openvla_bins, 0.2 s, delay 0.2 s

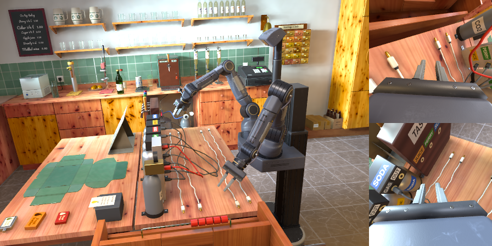R -57 -67 1925, -44 68 59, 74 -9 67, 25. L 184 310 1330, -60 80 -2, -78 -58 24, 25. Base. Camera 823, -5 -94 -33

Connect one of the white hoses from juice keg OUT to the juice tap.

125 134 162 131 148 130 58 106 134 125 124 114 113 58 128 128 128
